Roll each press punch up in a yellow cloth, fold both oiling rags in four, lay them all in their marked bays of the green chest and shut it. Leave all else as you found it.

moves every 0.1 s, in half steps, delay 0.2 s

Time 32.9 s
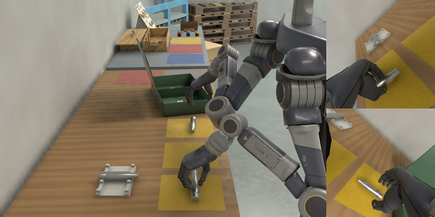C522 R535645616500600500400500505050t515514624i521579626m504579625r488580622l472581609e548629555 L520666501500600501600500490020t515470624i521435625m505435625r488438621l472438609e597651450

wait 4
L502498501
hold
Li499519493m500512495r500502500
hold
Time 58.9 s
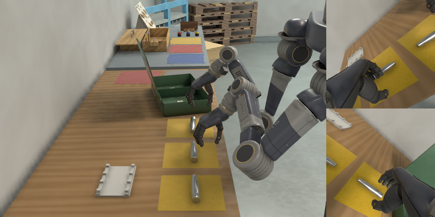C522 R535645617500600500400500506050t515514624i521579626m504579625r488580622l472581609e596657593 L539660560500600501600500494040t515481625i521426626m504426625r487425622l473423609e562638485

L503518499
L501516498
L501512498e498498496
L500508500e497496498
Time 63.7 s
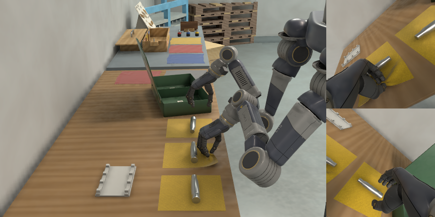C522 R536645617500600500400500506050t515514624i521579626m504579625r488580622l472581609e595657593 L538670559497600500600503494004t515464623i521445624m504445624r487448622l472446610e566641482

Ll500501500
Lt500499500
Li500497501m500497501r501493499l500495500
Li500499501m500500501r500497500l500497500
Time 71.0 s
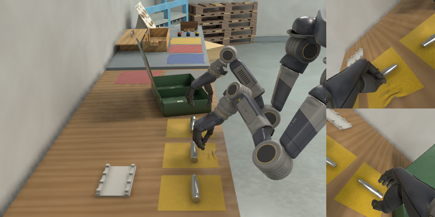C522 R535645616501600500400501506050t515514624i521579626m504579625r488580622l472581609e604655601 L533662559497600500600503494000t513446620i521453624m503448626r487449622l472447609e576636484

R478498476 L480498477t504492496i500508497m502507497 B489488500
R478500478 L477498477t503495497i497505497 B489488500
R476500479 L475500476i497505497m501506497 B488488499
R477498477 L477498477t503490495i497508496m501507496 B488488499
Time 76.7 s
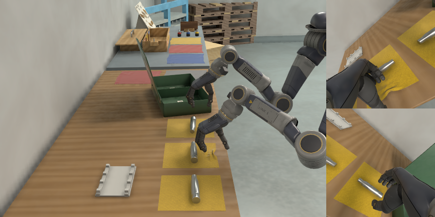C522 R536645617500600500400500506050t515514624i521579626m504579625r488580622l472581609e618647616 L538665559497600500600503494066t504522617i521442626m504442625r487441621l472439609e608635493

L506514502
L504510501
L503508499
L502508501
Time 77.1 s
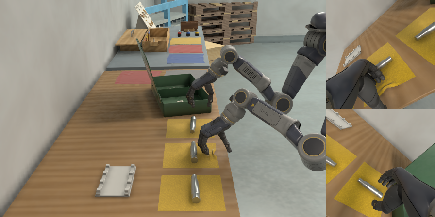C522 R536645617500600500400500506050t515514624i521579626m504579625r488580622l472581609e618647616 L539668559497600500600503494066t504522617i521442626m504442625r487441621l472439609e610637493

hold
L502502501
hold
hold
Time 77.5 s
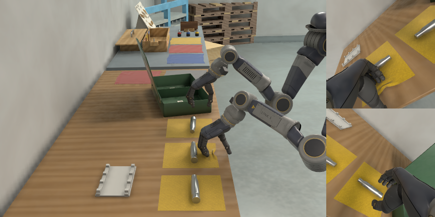C522 R536645617500600500400500506050t515514624i521579626m504579625r488580622l472581609e618647616 L539670559497600500600503494065t504522617i521443625m504442625r487441621l472439609e610638493

L504502501
L507502500
L510502499500498500500
L512502501
L512502501499500502500
L514502500
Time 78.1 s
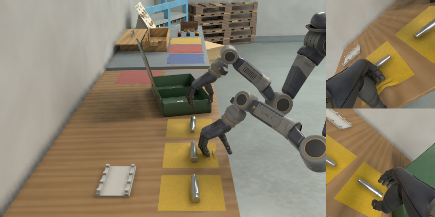C522 R536645617500600500400500506050t515514624i521579626m504579625r488580622l472581609e618647616 L540669559496600500600504495066t504522617i521441626m504442625r487441621l472439609e611638493

L517504499499500504500e512504493
L517504499500500507500
L517504499502500508500
L517504499501500510500
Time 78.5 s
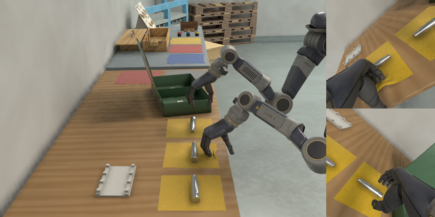C522 R536645617500600500400500506050t515514624i521579626m504579625r488580622l472581609e618647616 L542670559493600500600507494067t504522617i521439626m504442625r487441621l472439609e614639492

L514504500499500512500
L513504502499500512500
L513504502501500510500
L512502501500502507500
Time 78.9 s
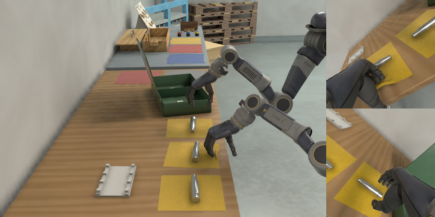C522 R536645617500600500400500506050t515514624i521579626m504579625r488580622l472581609e618647616 L544670558485599501599515495067t504522617i521439626m504442625r487441621l472439609e619643491

L509502501
L506502502501500503500
hold
hold
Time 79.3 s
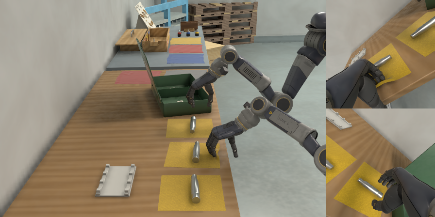C522 R536645617500600500400500506050t515514624i521579626m504579625r488580622l472581609e618647616 L546670558480598501598520494067t504522617i521441626m504440626r487441621l472439609e622644490

L504504501500500500500
L506504502501500503500
L507506500501500503500
L509508501501500506500
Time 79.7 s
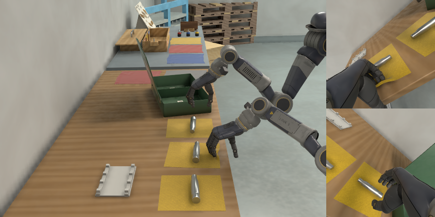C522 R536645617500600500400500506050t515514624i521579626m504579625r488580622l472581609e618647616 L546670558478598501597522494067t504522617i521442626m504440626r487441621l472439609e623645490

L512508501501500510500
L516508501499500512500
L516510501501500513500
L516508501501500513500
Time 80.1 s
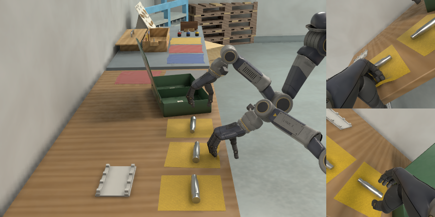C522 R536645617500600500400500506050t515514624i521579626m504579625r488580622l472581609e618647616 L547670558471596501596529494068t504522617i521441626m504438626r487441621l472439609e628647490

L516508501501500513500
L515508503502500511500
L515508503501500510500
L513506502501500510500
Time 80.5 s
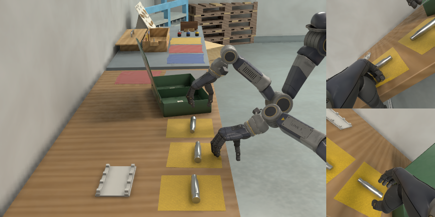C522 R536645617500600500400500506050t515514624i521579626m504579625r488580622l472581609e618647616 L549671558461592502592539495069t504522617i521441626m504437627r487441621l472439609e635649490

L511506502500500507500
L511506502501500506500
hold
L506504502502500501500
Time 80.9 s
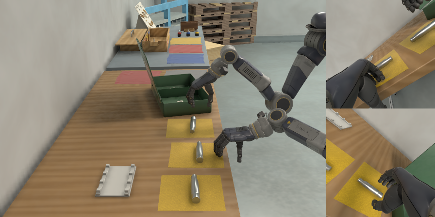C522 R536645617500600500400500506050t515514624i521579626m504579625r488580622l472581609e618647616 L550671559454589502589546494069t504522617i521441626m504437627r487441621l472439609e639650489

L504504501
L504504501500500500500
hold
hold
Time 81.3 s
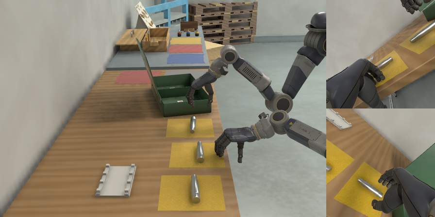C522 R536645617500600500400500506050t515514624i521579626m504579625r488580622l472581609e618647616 L551671559453588503588548495069t504522617i521441626m504437627r487441621l472439609e640650489

L503502499
L503500499500500500500
L502496501
L500492500501500503500
L497488501501500506500
L496488499500500507500
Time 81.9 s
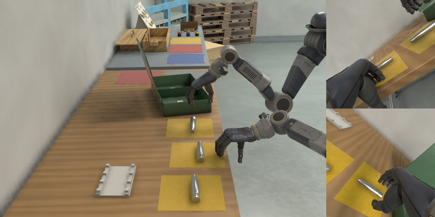C522 R536645617500600500400500506050t515514624i521579626m504579625r488580622l472581609e618647616 L551671559452588503588548495066t504522617i521442626m504441626r487441621l472439609e640650488

L491494499500500507500
L488498499500500507500e493500500
L486500500500500507500e492500502
L487502501501500506500
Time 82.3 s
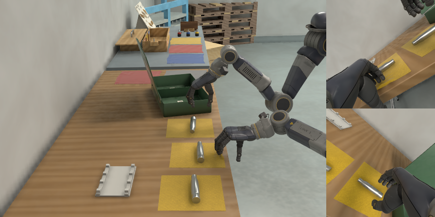C522 R536645617500600500400500506050t515514624i521579626m504579625r488580622l472581609e618647616 L549669558447585503585553495066t504522617i521442626m504442625r487441621l472439609e640650488

L492506502501500506500
L494510501499500504500
L500512500499500504500
L504512501501500506500
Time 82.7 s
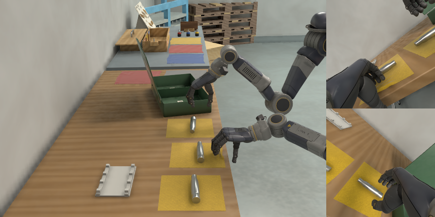C522 R536645617500600500400500506050t515514624i521579626m504579625r488580622l472581609e618647616 L546670558444583503583556495066t504522617i521442626m504442625r487441621l472439609e640650489

L512508501502500508500
L517508499501500510500
L517506499499500512500
L519506501499500512500
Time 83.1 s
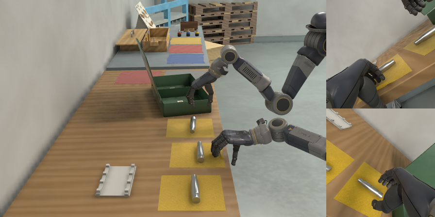C522 R536645617500600500400500506050t515514624i521579626m504579625r488580622l472581609e618647616 L547672558440580504580560495068t504522617i521441626m504439626r487441621l472439609e643650488

L521506502501500510500
L522504500501500510500
L522504500499500512500
L520504499501500513500
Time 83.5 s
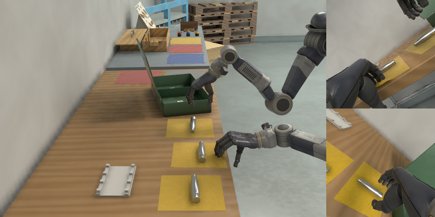C522 R536645617500600500400500506050t515514624i521579626m504579625r488580622l472581609e618647616 L550672558433574504574567495069t504522617i521439626m504439626r487441621l472439609e645650487

L519504501502500511500
L517504499501498510500
L517504499501498510500
L516504501500500507500
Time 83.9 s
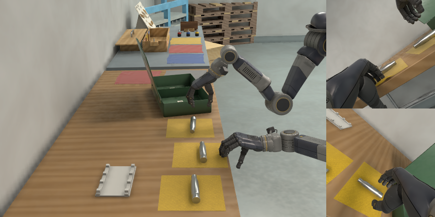C522 R536645617500600500400500506050t515514624i521579626m504579625r488580622l472581609e618647616 L554673558426567505567574496068t504522617i521440626m504439626r487441621l472439609e646649485

L514504500500500507500
L512502501501500506500
L507502500501500503500
L507502500499500502500
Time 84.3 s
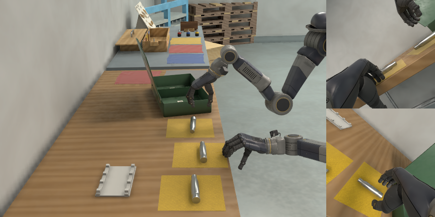C522 R536645617500600500400500506050t515514624i521579626m504579625r488580622l472581609e618647616 L556673558422562504562578497068t504522617i521439626m504439626r487441621l472439609e646648484

hold
L503502499500500500500
hold
hold
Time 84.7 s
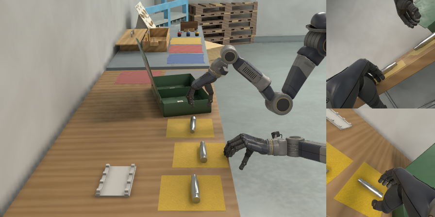C522 R536645617500600500400500506050t515514624i521579626m504579625r488580622l472581609e618647616 L557673558421561505561579497068t504522617i521440626m504439626r487441621l472439609e645648484

L500498500499500497500
L500492500499500494500
L497488501499500490500e511502502
L496482499500500486500
L493482500499498480500
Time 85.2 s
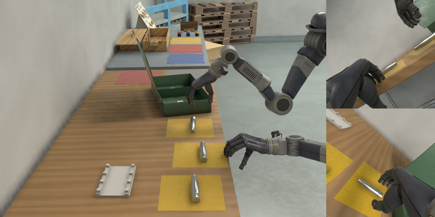C522 R536645617500600500400500506050t515514624i521579626m504579625r488580622l472581609e618647616 L557672558423564505564577496066t504522617i521441626m504441625r487441621l472439609e646648484

L490482501498500477500
L489486502498500474500
L487488501497500472500
L487490501498500470500
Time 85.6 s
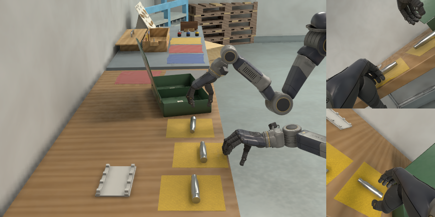C522 R536645617500600500400500506050t515514624i521579626m504579625r488580622l472581609e618647616 L555669558434575504575566496066t504522617i521442626m504442625r487441621l472439609e647649486

L487492501498500470500
L486494503498500470500
L486494503498500470500
L487496501498500470500
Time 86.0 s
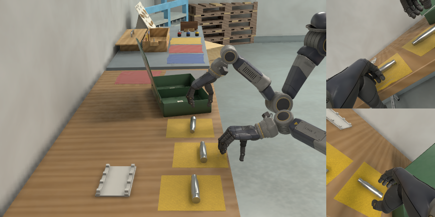C522 R536645617500600500400500506050t515514624i521579626m504579625r488580622l472581609e618647616 L552668558453588502588547495066t504522617i521442626m504442625r487441621l472439609e642652492

L488496499497500472500
L490498501499500473500
L492500502499500476500
L494504501499500487500
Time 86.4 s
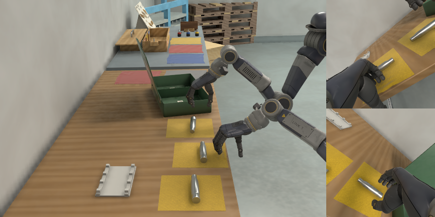C522 R536645617500600500400500506050t515514624i521579626m504579625r488580622l472581609e618647616 L550668558474597501596526495066t504522617i521442626m504442625r487441621l472439609e631651496

L497510501
L502512501500500500500
L503510499
L503506499
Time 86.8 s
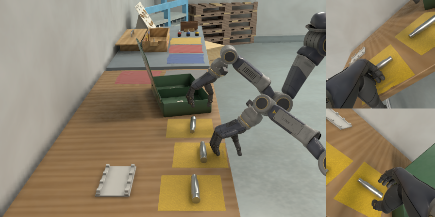C522 R536645617500600500400500506050t515514624i521579626m504579625r488580622l472581609e618647616 L549670558483598501598517494066t504522617i521442626m504442625r487441621l472439609e628650496

L503508499
hold
hold
L504508501
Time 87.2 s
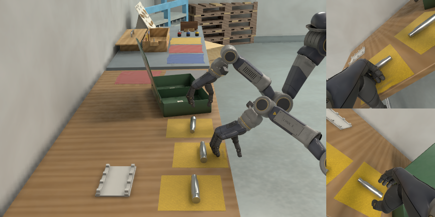C522 R536645617500600500400500506050t515514624i521579626m504579625r488580622l472581609e618647616 L549670558482598501598518494066t504522617i521442626m504442625r487441621l472439609e629651496

L507508500
L508508498
L510508499
L512508501
L514508500
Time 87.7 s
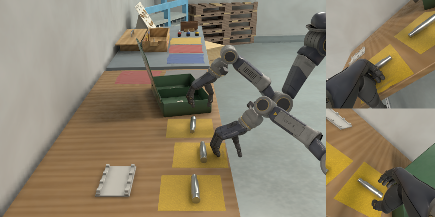C522 R536645617500600500400500506050t515514624i521579626m504579625r488580622l472581609e618647616 L549670558482598501598518494067t504522617i521441626m504441625r487441621l472439609e630651496

L514508500
L514508500
L516508501
L517508499
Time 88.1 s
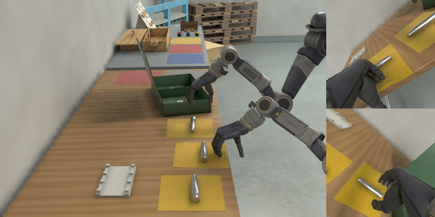C522 R536645617500600500400500506050t515514624i521579626m504579625r488580622l472581609e618647616 L551670558481598501598519494068t504522617i521440626m504440626r487441621l472439609e631652496

L517508499
L516508501
L516508501
L514508500
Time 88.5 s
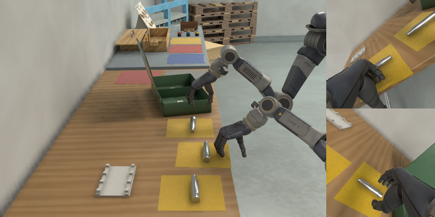C522 R536645617500600500400500506050t515514624i521579626m504579625r488580622l472581609e618647616 L554670558481598501598519494068t504522617i521440626m504440626r487441621l472439609e634653496

L512508501
L512508501e502500497
L512508501e501498496
L511508502
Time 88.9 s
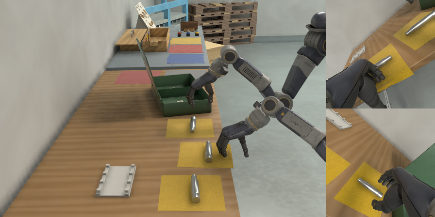C522 R536645617500600500400500506050t515514624i521579626m504579625r488580622l472581609e618647616 L556670558481598501598519494068t504522617i521440626m504440626r487441621l472439609e635653496

L509508501
L509508501
hold
hold
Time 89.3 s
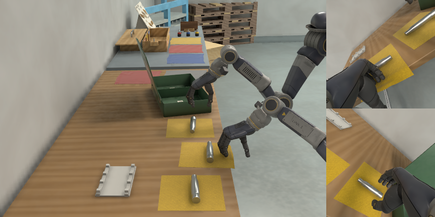C522 R536645617500600500400500506050t515514624i521579626m504579625r488580622l472581609e618647616 L556670558481598501598519494068t504522617i521440626m504440626r487441621l472439609e636653496

hold
L506506502
L506502502500500500500
L507498500499500504500
L507494500501500510500
L509494501502500518500
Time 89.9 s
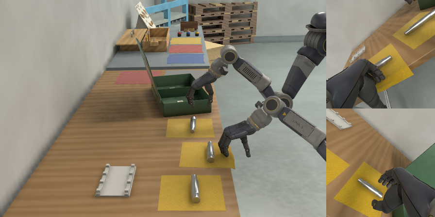C522 R536645617500600500400500506050t515514624i521579626m504579625r488580622l472581609e618647616 L557670558481598501598519494067t504522617i521441626m504440626r487441621l472439609e637653496

L510498499503502528500
L508502498503502531500
L508504498503502531500
L510506499502502533500
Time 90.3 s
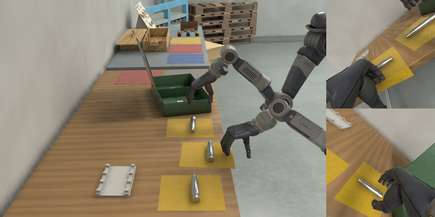C522 R536645617500600500400500506050t515514624i521579626m504579625r488580622l472581609e618647616 L558669557465594502594535494066t504522617i521442626m504442625r487441621l472439609e646653492

L511506498502502533500
L510508499502502530500
L510508499503502528500e504484476
L509506501502502526500e488482475
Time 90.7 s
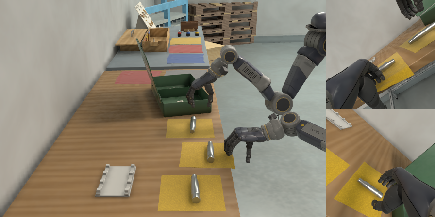C522 R536645617500600500400500506050t515514624i521579626m504579625r488580622l472581609e618647616 L559670557444583505582556494066t504522617i521442626m504442625r487441621l472439609e652649485

L507504500501502524500
L506504499501502520500
L506504499502500516500
L504502501501500513500
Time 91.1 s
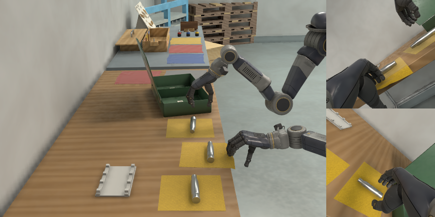C522 R536645617500600500400500506050t515514624i521579626m504579625r488580622l472581609e618647616 L560671557429570507570571493066t504522617i521442626m504442625r487441621l472439609e650646481

L503500502502502508500
hold
L502500501499500502500
hold
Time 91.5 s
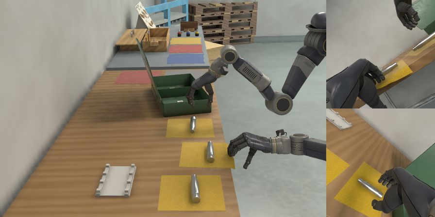C522 R536645617500600500400500506050t515514624i521579626m504579625r488580622l472581609e618647616 L560672557424564508564576493066t504522617i521442626m504442625r487441621l472439609e650646481

hold
Lt511486507i500505500m500504500r500504500l500504500
Lt511485507i500506500m500505500r500505500
Li500507499m500505500r500505500l500505500
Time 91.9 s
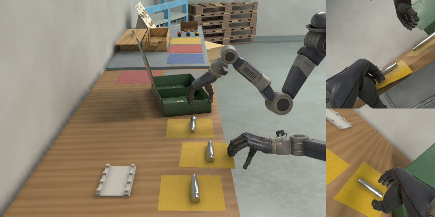C522 R536645617500600500400500506050t515514624i521579626m504579625r488580622l472581609e618647616 L560672557424564508564577493065t505522618i521442626m504442625r487441621l472439609e650646481

Lm500505500r500505500l500505500
Lt501494501i500502500
Li500504499m500505499r500505500l501505500
Lt500496500m500505500r500505500l501505500
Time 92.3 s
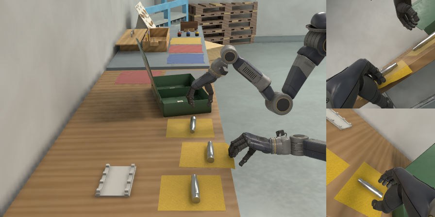C522 R536645617500600500400500506050t515514624i521579626m504579625r488580622l472581609e618647616 L560672557424564508564577493044t515508624i521449625m504448626r487448622l472446609e650646481

Lt500497499
Ll500502500
Lt500496500
Lt500494500
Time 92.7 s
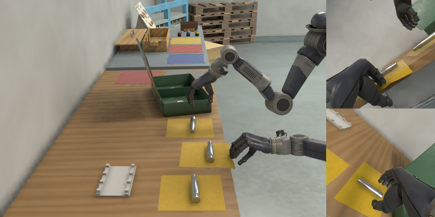C522 R536645617500600500400500506050t515514624i521579626m504579625r488580622l472581609e618647616 L560672557424564508564577493033t515501624i521453624m504454626r487453622l473451609e650646481

Lt500493500
Lt500491500
Lt500485500i500497501
Lt500482500
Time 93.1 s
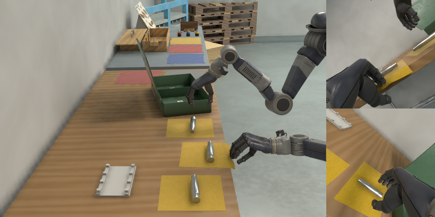C522 R536645617500600500400500506050t515514624i521579626m504579625r488580622l472581609e618647616 L560672557424564508564577493025t515493624i521453624m504454626r487454622l472451609e650646481

Lt500484500
Lt500487500
Lt500489500
Li500494501m500493501r501493500l499494500
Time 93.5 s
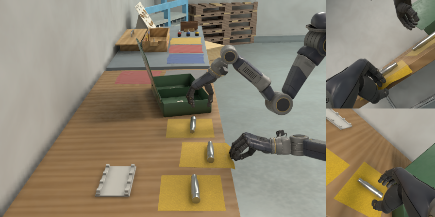C522 R536645617500600500400500506050t515514624i521579626m504579625r488580622l472581609e618647616 L560672557424564508564577493008t515475625i521450625m504454626r487454622l472451609e650646481

hold
Li500494501m500493500r501493500l500494500
Li500494501m500493500r500493500l500494500
Li500494501m500493500r500494500l500493500
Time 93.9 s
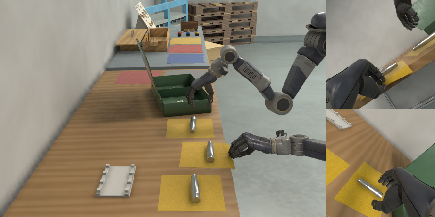C522 R536645617500600500400500506050t515514624i521579626m504579625r488580622l472581609e618647616 L560672557424564508564577493005t516466625i521444626m504447626r488447622l472445609e650646481

Li500494501m500493500r500494499l500492500
Li500494500m500493499r500493500l500491500
Li500494500m500493499r499492500l501492500
Li500494500m500494500r499493501
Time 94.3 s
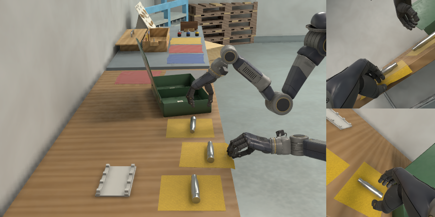C522 R536645617500600500400500506050t515514624i521579626m504579625r488580622l472581609e618647616 L560672557424564508564577493013t515466625i521438627m504440626r488440621l472437609e650646481

Li500496499
Ll500499500
Li500501499
hold
